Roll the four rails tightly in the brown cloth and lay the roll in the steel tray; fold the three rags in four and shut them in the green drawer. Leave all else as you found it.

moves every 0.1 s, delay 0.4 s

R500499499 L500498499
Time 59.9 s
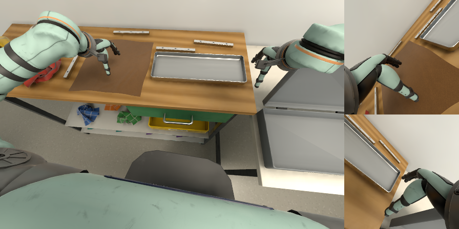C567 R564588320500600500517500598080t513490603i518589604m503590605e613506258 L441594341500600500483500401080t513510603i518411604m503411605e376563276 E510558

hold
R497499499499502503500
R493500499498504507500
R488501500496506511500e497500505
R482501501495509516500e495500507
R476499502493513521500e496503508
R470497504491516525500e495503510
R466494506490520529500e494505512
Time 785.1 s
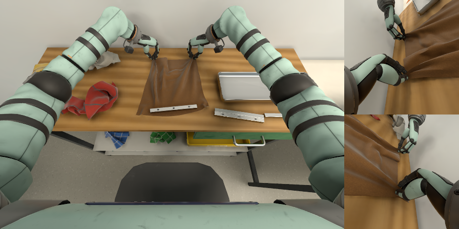C564 R524609372498600501411497546000t513536603i517547605m503547604e577572297 L477609372502600501412503453000t514465603i518453605m503454604e419570298 E500555

R502499501 L496499505500498500500
R502499502500501500500 L495499506500498500500t500490496
R502499501 L496499506500498500500
R502499501 L496499506
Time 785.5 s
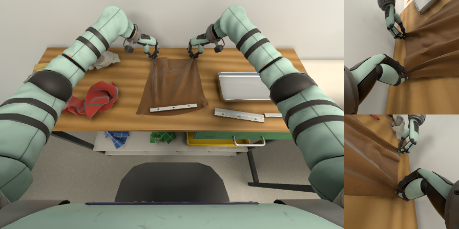C564 R524609372498600501411497546000t513536603i517547605m503547604e577572297 L476609372502600502412503453000t514465603i518453605m503454604e420570298 E500555

R503499501 L496499506500498500500
R503499501 L496499506
R502499501 L496499506501498500500
R502499501 L496499506501498500500
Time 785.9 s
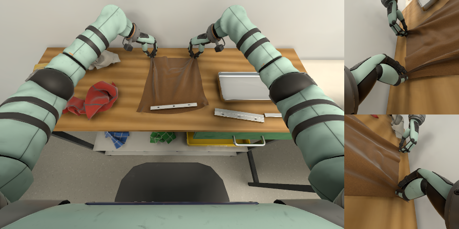C564 R525609373498600501412497547000t513536603i517547605m503547604e576571297 L475609375502600501413502451000t513465603i518453605m503454604e422569299 E500555

R502499501 L496499505500498500500
hold
R501498499 L499498500
hold
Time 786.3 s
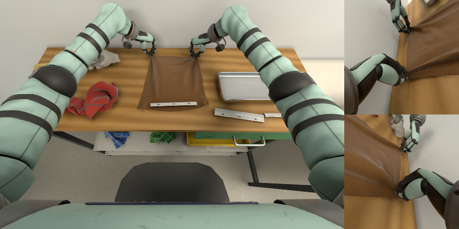C564 R526610374498600501412497547000t513536603i517547605m503547604e576571297 L473610379502600501414503449000t513464603i518453605m503454604e424567300 E500555

hold
hold
hold
L499498498
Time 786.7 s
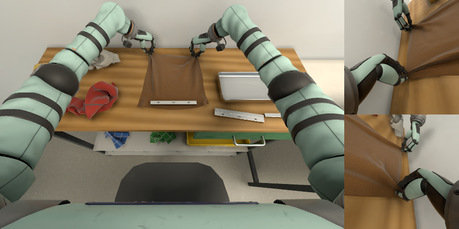C564 R526610375498600501412497547000t513536603i517547605m503547604e575571297 L472610381502600501415503447000t513464603i518453605m503454604e426566301 E500555

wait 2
R500500498
R500503498
R500503499
R500502499
R501501498t500504498i500495498m500499499
R501499498t500497500i500500499m500501500
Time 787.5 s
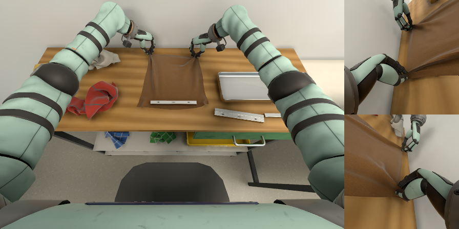C564 R526611375498600501412497547000t513536603i517547605m503547604e575571297 L472610381502600501415503447000t513464603i518453605m503454604e426566301 E500555

R501497499t499487502i500509501m500509501
R501495499t499491502i500505501m500504501
R500488497t499489502i500509501m500508501
R499482495t500497500i500502500m500502500
